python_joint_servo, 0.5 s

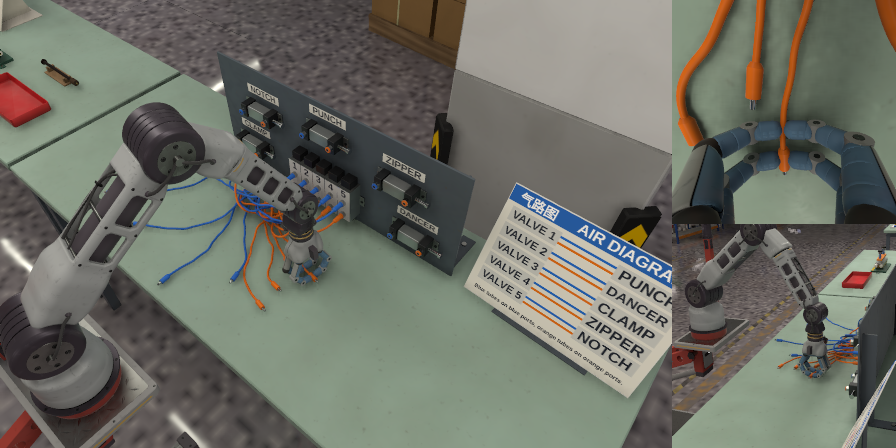R joints 12 44 103 -9 33 6, 829 -142 -3, -2 -8 -100, 98 -19 0, 1, tips 18 -9 127, 18 8 127, -18 11 129, -18 -12 129. Torso joints 402. Base. Camera 278 -740 1089, 50 45 -74, 65 -76 -2
arm.servo_j([0.216, 0.764, 1.798, -0.158, 0.582, 0.107])
arm.gripper.move(0.001)
arm.move_thumb(0.018, -0.009, 0.127)
arm.move_index(0.018, 0.008, 0.127)
arm.move_middle(-0.018, 0.011, 0.129)
arm.move_ring(-0.018, -0.012, 0.129)
torso.move(0.402)
base.move(0.000, 0.000, 0.000)

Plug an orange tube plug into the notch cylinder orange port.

arm.servo_j([0.216, 0.735, 1.799, -0.153, 0.611, 0.101])
arm.gripper.move(0.000)
arm.move_thumb(0.019, 0.004, 0.121)
arm.move_index(0.018, -0.011, 0.115)
arm.move_middle(-0.018, -0.011, 0.115)
arm.move_ring(-0.018, 0.011, 0.115)
